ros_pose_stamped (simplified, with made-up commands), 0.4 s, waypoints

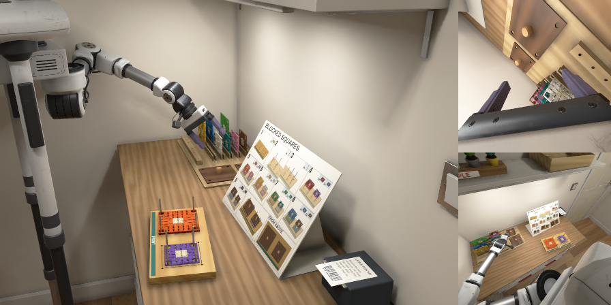R 734 -36 115, 49 -40 -77, -39 69 -61, 104. Base. Camera -34 -1385 702, 49 78 -38, 85 -53 0
pose: {position: {x: 0.7344, y: -0.0361, z: 0.1151}, orientation: {x: -0.276, y: 0.900, z: -0.282, w: 0.186}}
gripper: {position: 0.1038}
base: {forward: 0.0000, left: 0.0000, turn_left: 0.000}

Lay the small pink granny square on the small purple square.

pose: {position: {x: 0.7785, y: 0.0230, z: 0.1427}, orientation: {x: -0.022, y: 0.910, z: -0.156, w: 0.384}}
base: {forward: -0.0006, left: -0.0001, turn_left: 0.000}
